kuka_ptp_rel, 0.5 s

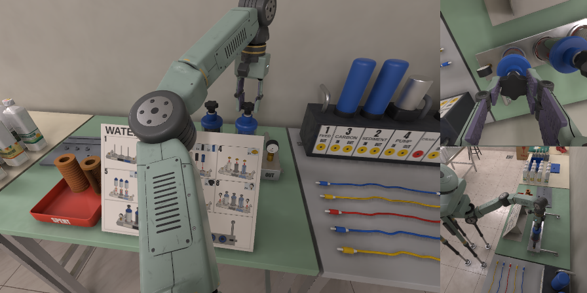R joints -21 111 74 57 80 114 165, 819 -95 261, 0 0 -100, 43 90 0, 39. Torso joints 600. Base. Camera 243 -1 543, 79 -1 -61, -1 -100 0

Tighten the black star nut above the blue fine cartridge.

PTP_REL {A1 -0.02, A2 -0.02, A3 -0.02, A4 0.01, A5 0.03, A6 0.03, A7 1.60}
GRIP(49.6)
